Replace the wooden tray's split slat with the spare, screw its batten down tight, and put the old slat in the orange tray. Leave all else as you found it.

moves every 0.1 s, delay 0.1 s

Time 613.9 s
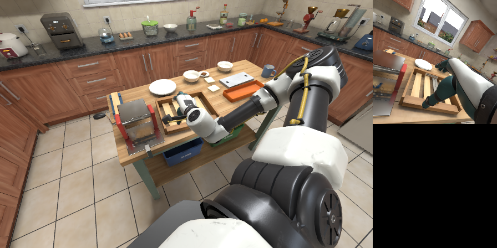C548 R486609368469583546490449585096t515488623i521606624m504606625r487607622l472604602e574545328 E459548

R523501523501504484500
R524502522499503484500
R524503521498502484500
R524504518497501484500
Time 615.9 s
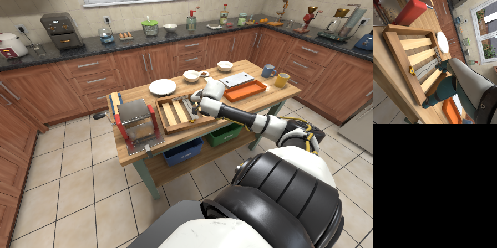C548 R514628393526593526429501570096t515488623i521606624m504606625r487607622l472604602e580590312 E459548

R486505501499488500500
R486504500499489501500
R487503500500490501500
R488502500500491501500
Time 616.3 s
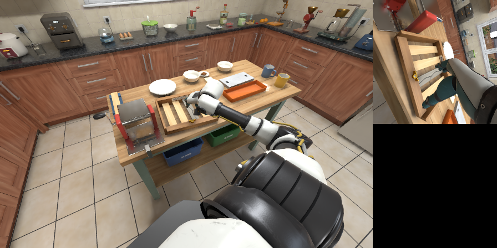C548 R509631394521594528418502557096t515488623i521606624m504606625r487607622l472604602e575596312 E459548

R490501500500493501500
R492500500500495501500
R494500499501496501500
R496499499
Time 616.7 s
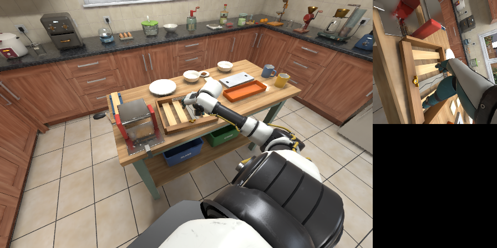C548 R505632394517594530412501547096t515488623i521606624m504606625r487607622l472604602e572600312 E459548

hold
hold
R499499499
hold
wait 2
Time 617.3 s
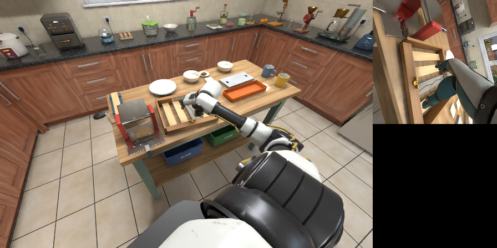C548 R504633394516594531411500546096t515488623i521606624m504606625r487607622l472604602e572600312 E459548

hold
R498497498
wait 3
Rm500499500
Ri498500500m500488501r500494501l500499500
Ri496500500m500457488r500467498l502482507
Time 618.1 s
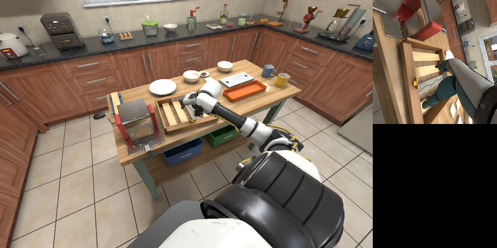C548 R504632394516594531411500546096t515488623i521606624m504606625r487607622l472604602e572600312 E459548

Ri495500500m501442464r502438474l505451500
Rm502456455r502445453l507438474
Ri498500500m502480466r503470452l505456455
Rr501493472l503484459
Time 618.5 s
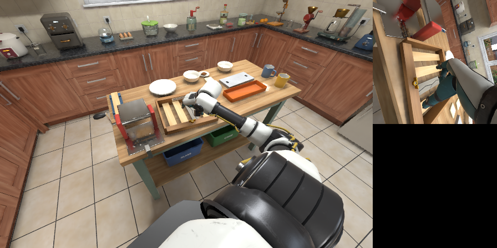C548 R504632394516594531411500546072t515488623i516604624m505546586r490542587l478544591e572600312 E459548

Rm501498493r500499491l500499480
Rm500500495r500500498l500501494
R499501499t500510501i500490501r500501496l500501498
R499505499t500512501i500489501
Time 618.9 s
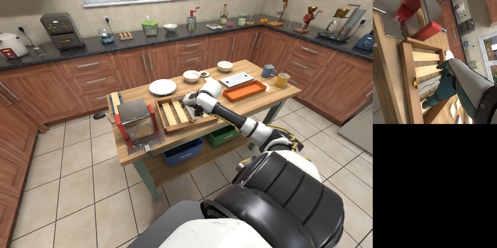C548 R504632394516594531411500546071t515488623i515605624m506543575r490540570l478539561e572600312 E459548

R500509498t500514501i500486501l501500499
R500512497500499500500t500512500i500487500
R500516497t500513500i500487500
R500518497t500513500i500488500
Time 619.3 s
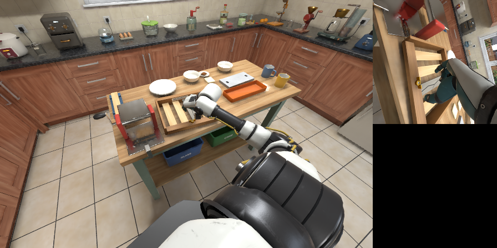C548 R504637393516594531411500545045t515505624i516586625m506544575r490540566l479539560e571602311 E459548

R500519498t500512500i500488500
R499519498500500500500t500510500i500488500
R499517498t500509500i500488500
R499514499t500509500i500496500
